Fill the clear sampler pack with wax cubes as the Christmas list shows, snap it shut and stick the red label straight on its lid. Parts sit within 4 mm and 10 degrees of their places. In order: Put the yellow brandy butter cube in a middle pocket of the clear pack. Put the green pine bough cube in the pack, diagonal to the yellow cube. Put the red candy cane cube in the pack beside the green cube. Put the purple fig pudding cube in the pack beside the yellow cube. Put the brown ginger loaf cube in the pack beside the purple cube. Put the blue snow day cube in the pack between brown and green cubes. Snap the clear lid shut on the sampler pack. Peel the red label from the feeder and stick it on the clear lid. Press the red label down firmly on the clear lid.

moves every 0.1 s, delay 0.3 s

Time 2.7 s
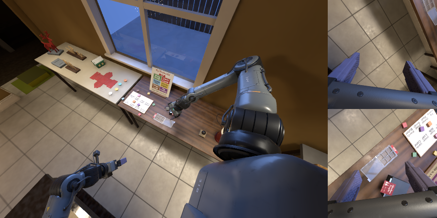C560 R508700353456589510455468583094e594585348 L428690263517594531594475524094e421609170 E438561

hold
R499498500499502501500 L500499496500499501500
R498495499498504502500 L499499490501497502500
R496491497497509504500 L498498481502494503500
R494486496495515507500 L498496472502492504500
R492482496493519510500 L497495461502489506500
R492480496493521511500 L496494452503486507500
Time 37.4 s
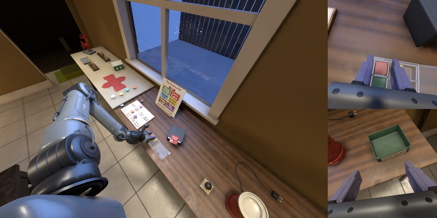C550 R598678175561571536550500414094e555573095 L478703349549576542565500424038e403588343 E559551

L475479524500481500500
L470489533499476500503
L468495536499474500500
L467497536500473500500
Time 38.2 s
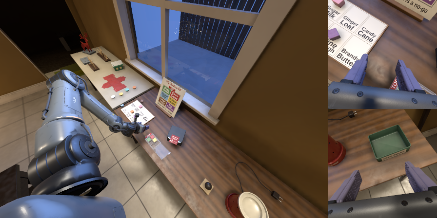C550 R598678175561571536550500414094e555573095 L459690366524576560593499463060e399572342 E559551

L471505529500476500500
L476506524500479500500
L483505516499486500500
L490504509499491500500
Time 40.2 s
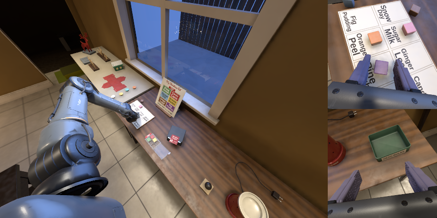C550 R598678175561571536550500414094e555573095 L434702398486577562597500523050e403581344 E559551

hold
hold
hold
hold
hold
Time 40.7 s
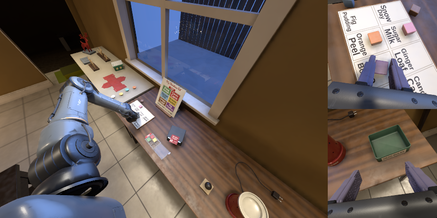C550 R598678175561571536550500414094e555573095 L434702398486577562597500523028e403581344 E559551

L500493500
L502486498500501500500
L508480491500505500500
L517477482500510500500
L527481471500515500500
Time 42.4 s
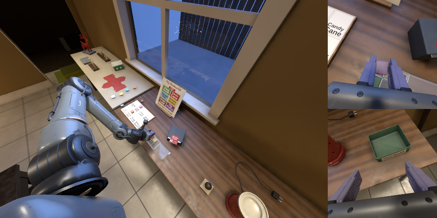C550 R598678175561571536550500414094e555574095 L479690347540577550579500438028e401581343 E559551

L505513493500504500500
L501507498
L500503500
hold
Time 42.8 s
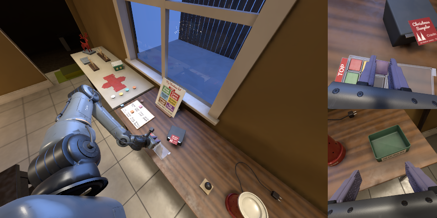C550 R598678175561571535550500414094e555574095 L488696337549576542566500425028e405592343 E559551

hold
L499502500
L499505500
L500508499
L500508499
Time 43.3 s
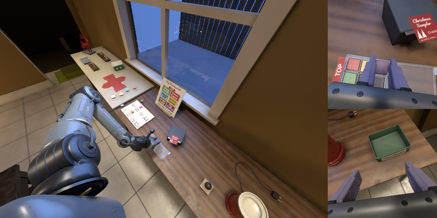C550 R598678175561571536550500414094e555574095 L488698336549577542565500424028e406594343 E559551

L500507500
L500506500499500500510
L500504500
hold
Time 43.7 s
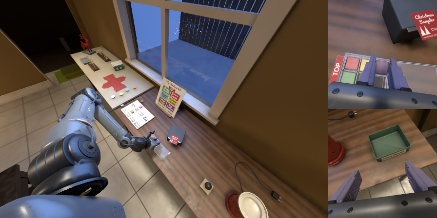C550 R598678175561571536550500414094e555574095 L488701336549577542565500424028e407596343 E559551

hold
hold
hold
hold
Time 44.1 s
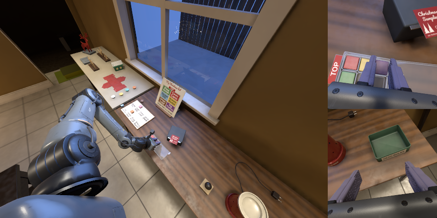C550 R598678175561571536550500414094e555574095 L488702336549577541565500424033e407597343 E559551

hold
L499493499
L497486500501499500506
L492478510501496500500
L487474522501493499516
L483479540502489499500
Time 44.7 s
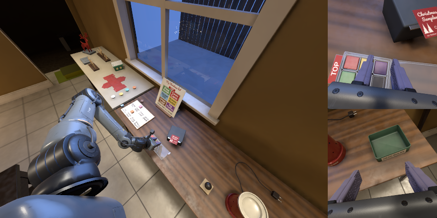C550 R598678175561571536550500414094e555574095 L488700336549577542565500424038e406595343 E559551

L479488552502486499518
L478494558503484499500
L478497559503483499500
L478499558503483499500
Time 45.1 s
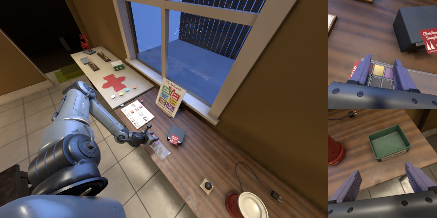C550 R598678175561571536550500414094e555574095 L483692346544576548573501432054e403585344 E559551

L477500558502484500500
L477501558502484500500
L476501559503483499500
L476503557503483499500
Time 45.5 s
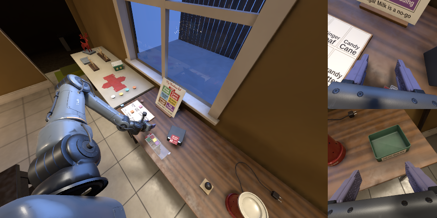C550 R598678175561571536550500414094e555574095 L473690372532573561588502452058e401578344 E559551

L477503557503483499500
L478504557503483499500
L477506556503484500500
L478507555503484500500
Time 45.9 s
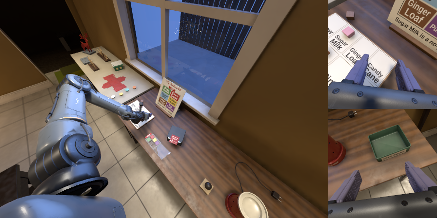C550 R598678175561571536550500414094e555574095 L462691398516570570597502476058e402579344 E559551

L478508554502484499500e522525505
L481509547502486499500
L485508539502489500500
L489507526501492500500
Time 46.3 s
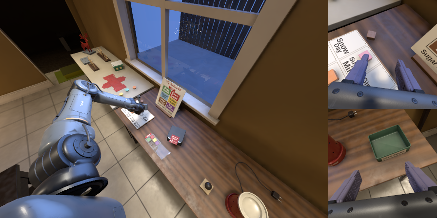C550 R598678175561571536550500414094e555574095 L452693423498566575600501501058e408587346 E559551

L495504515501495500500
L498502506
hold
hold
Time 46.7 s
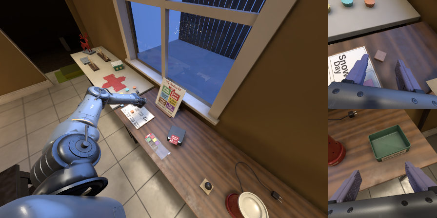C550 R598678175561571536550500414094e555574095 L444697441486565575598500519058e417597347 E559551

hold
L500501501499502500484
L499502502499505500500
L498504504498509500500
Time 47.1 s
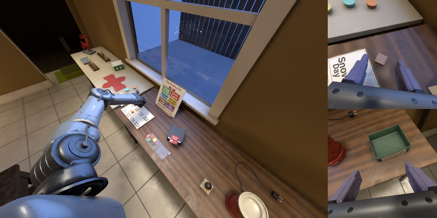C550 R598678175561571536550500414094e555574095 L444697442484564575598500521058e419599347 E559551

L497506506496513500500
L497507507495514500500
L497508508495514499500
L499510509497509499500
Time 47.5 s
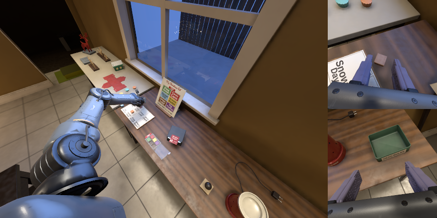C550 R598678175561571536550500414094e555574095 L443699444492567574599500511042e418598347 E559551

L501510511499504500500
L503510510
L501508508
L499504504
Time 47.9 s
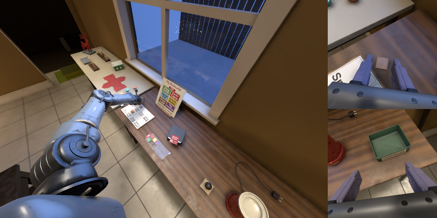C550 R598678175561571536550500414094e555574095 L442703448504571571600500494042e419601346 E559551

hold
hold
L500500500500500500483
hold
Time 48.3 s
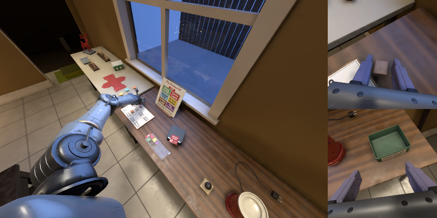C550 R598678175561571536550500414094e555574095 L442705450505571570600500494042e425607345 E559551

hold
hold
hold
hold
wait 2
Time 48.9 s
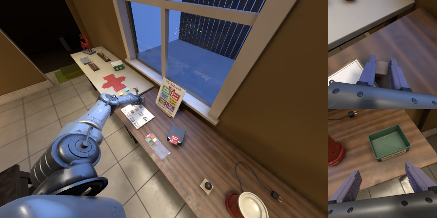C550 R598678175561571536550500414094e555574095 L442705450504571570600500494028e425607345 E559551

L500494497
L500488491
L501480482500502500500
L505474471500504500500
L511473459500507500500
L516477451500510500500
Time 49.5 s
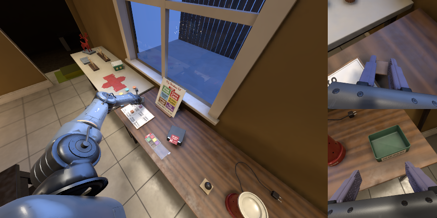C550 R598678175561571536550500414094e555574095 L442703449504571571600500494028e421602346 E559551

L519483446499511500500
L520486443499512499500
L520490442500512499500
L520494442500512500500
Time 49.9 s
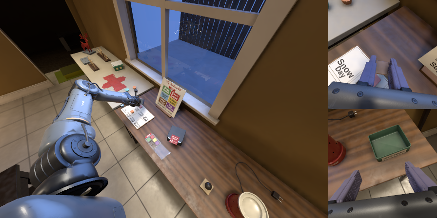C550 R598678175561571536550500414094e555574095 L447691432511570570599500484028e406584345 E559551

L521495442500512500500
L520496443500511500500
L520498442499511500500
L521499442499512500500
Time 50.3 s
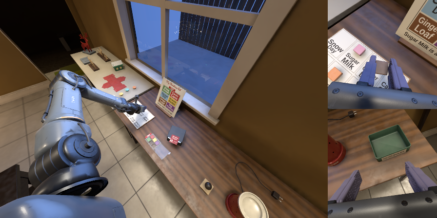C550 R598678175561571536550500414094e555574095 L456686406524571567594500466028e399572343 E559551

L520500442500512500500
L520502442500512499500
L520504442500511499500
L520505443500511500500
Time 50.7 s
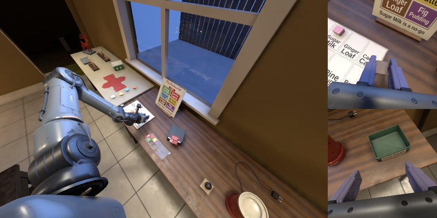C550 R598678175561571536550500414094e555574095 L466685377536571560586500448028e398570342 E559551

L520510443500512500500
L519514445500512500500
L516518452500510500500e511541498
L513519463500508500500
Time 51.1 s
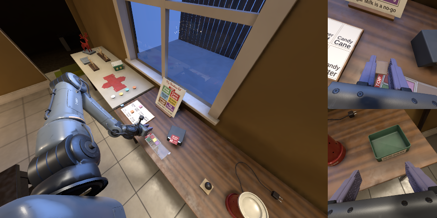C550 R598678175561571535550500414094e555574095 L474686354545571554577500436028e400577343 E559551

L509517478500505499500
L503515490
L500508498
L500502500
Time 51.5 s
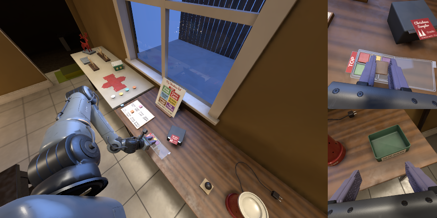C550 R598678175561571535550500414094e555574095 L481693333553571547566500425028e404594342 E559551

hold
hold
L500503500501500501500
L500505500
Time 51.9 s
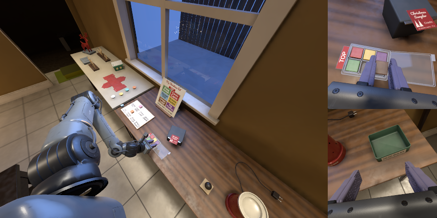C550 R598678175561571536550500414094e555574095 L482697331554571546565499424028e405598341 E559551

L500507500
L500508500
L500508500
L500506499500501500510
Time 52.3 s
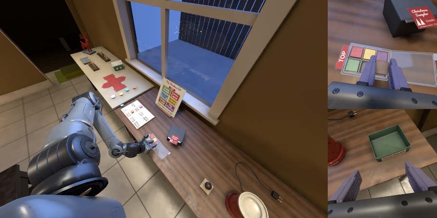C550 R598678175561571536550500414094e555574095 L482699331553571546565501424028e405600341 E559551

L500503499
hold
hold
hold
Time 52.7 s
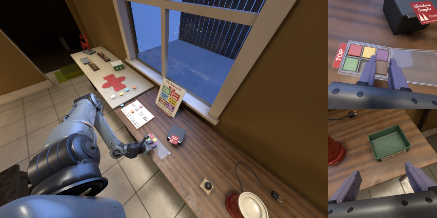C550 R598678175561571536550500414094e555574095 L482702331554571546565501424028e406602340 E559551

hold
L498493500
L495485501500499500506
L486478509501496500500
L476475521502492499510
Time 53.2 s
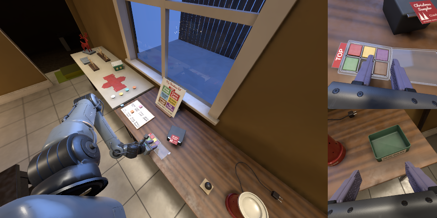C550 R598678175561571536550500414094e555574095 L482702331554571546565501424038e406602340 E559551

L466481535502489499500
L460489546502486499504
L457494550503485499500
L457498550503484499500
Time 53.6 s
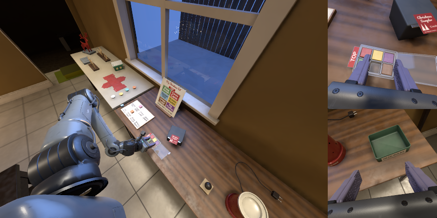C550 R598678175561571536550500414094e555574095 L476693335551570550569501428054e402593342 E559551

L456500549503484499500
L456501550503484499500
L456501550503484499500
L456502549503485499500
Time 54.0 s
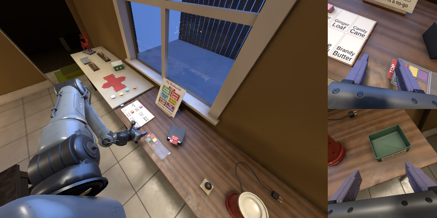C550 R598678175561571536550500414094e555574095 L457690356539567563584502446058e399581342 E559551

L456503549503485499500
L456504548503484499500
L457505548503484499500
L457506548502484499500
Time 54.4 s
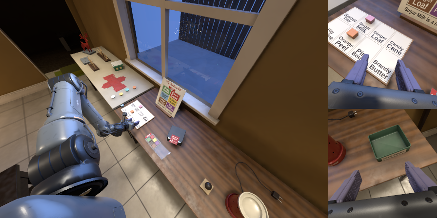C550 R598678175561571536550500414094e555574095 L437691378524563574594503467058e398574342 E559551

L456507548502484499500
L457509546503484499500
L462510540502486500500
L469510533501488500500
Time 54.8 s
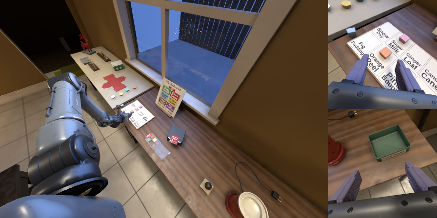C550 R598678175561571536550500414094e555574095 L418693400507560580600502490058e398574342 E559551

L479507523501492499500
L488505513501495500500
L494503505
hold
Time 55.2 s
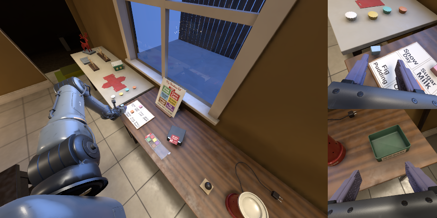C550 R598678175561571536550500414094e555574095 L400697419490557582599500512058e400581343 E559551

hold
L501494498
L501487497498499499497
L500485500493497497500
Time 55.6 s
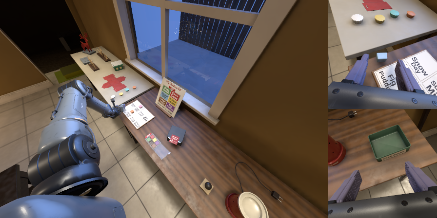C550 R598678175561571536550500414094e555574095 L397698423486556582599500516058e401584343 E559551

L500489504486494496500
L500500508481491495500
L499510512478489494495
L499514511477489494500
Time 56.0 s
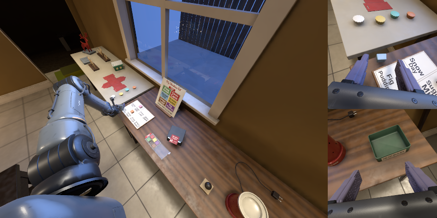C550 R598678175561571536550500414094e555574095 L397693422486560579598499518058e399578343 E559551

L499512510480491494500
L500510506486493496500
L500506502491496498500
L500503501495498499500
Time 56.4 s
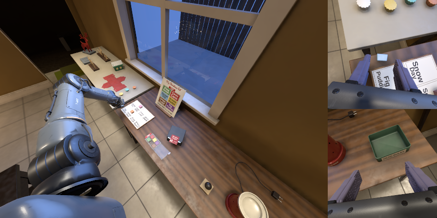C550 R598678175561571536550500414094e555574095 L396696427482582554594499533050e401578344 E559551

hold
L500500500
hold
L500501500500500500497
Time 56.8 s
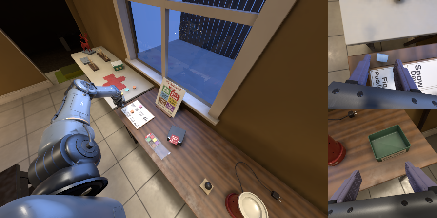C550 R598678175561571536550500414094e555574095 L396699428483590539591500540050e405586345 E559551

L499504502
L498509504
L497514507
L497518509
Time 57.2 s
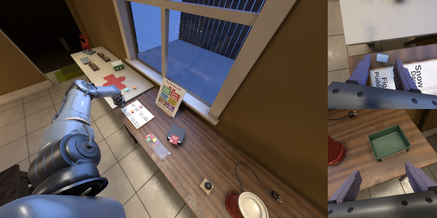C550 R598678175561571536550500414094e555574095 L396699428483591539591500541050e405586345 E559551

L498515508
L499510505
L498505502
hold
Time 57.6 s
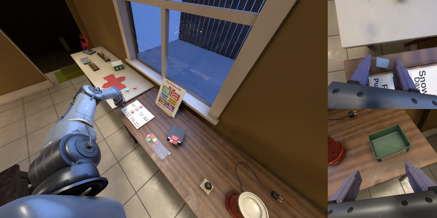C550 R598678175561571536550500414094e555574095 L395705431483591538591500541047e410595345 E559551

hold
L500500501500500500478
hold
hold
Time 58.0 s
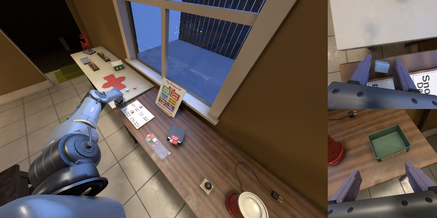C550 R598678175561571536550500414094e555574095 L395708432483591539591500541047e414600344 E559551

hold
hold
hold
hold
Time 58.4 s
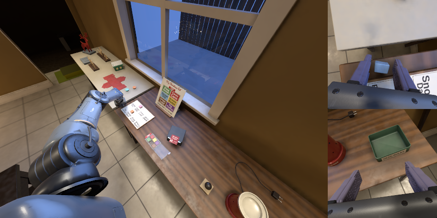C550 R598678175561571536550500414094e555574095 L395708433483591539591500541047e414600344 E559551

hold
L500493499
L501486499501500500500
L503479496504503500500
L510476491507507500500
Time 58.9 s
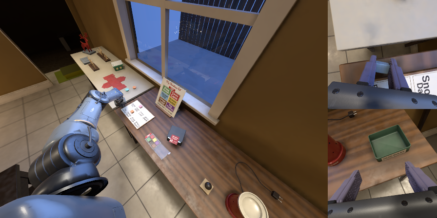C550 R598678175561571536550500414094e555574095 L395708433483591539591500541028e414600344 E559551

L518479484512511500500
L526487477516515499500
L531493471517517499500
L531495470518517499500
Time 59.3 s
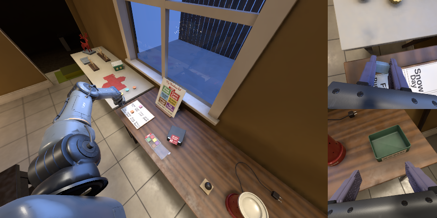C550 R598678175561571536550500414094e555574095 L397699431484588545593498536028e405586344 E559551

L531496472519517499500
L531498472519517499500
L532499471519518499500
L532499470519518499500
